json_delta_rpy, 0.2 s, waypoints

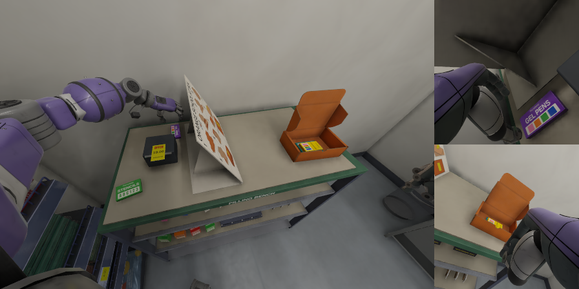R 416 -329 1088, 19 7 -98, 92 33 21, 0, tips 21 44 80, 17 48 125, 6 43 75, -10 40 66. L 590 430 978, 34 17 -93, -58 81 -6, 60, tips 15 -9 124, 21 -85 126, 4 -84 125, -13 -85 121. Base. Head 20 46. Camera 123 28 1392, 65 24 -72, 34 -94 0

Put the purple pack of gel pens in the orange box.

{"right": {"position": {"x": 0.1, "y": 0.3, "z": -0.2}, "thumb": {"thumb_x": 0.0, "thumb_y": 0.1, "thumb_z": 0.0}, "index": {"index_x": -0.1, "index_y": -0.8, "index_z": 0.1}, "middle": {"middle_x": 0.0, "middle_y": 0.0, "middle_z": -0.1}, "ring": {"ring_x": 0.0, "ring_y": 0.0, "ring_z": -0.1}}, "left": {"position": {"x": 0.3, "y": -0.9, "z": -4.0}, "thumb": {"thumb_x": -0.1, "thumb_y": -0.2, "thumb_z": 0.0}, "index": {"index_x": -0.1, "index_y": 0.1, "index_z": 0.0}, "ring": {"ring_x": 0.0, "ring_y": -0.1, "ring_z": 0.0}}, "base": {"forward": 0.0, "left": -0.2, "turn_left": 0.0}}
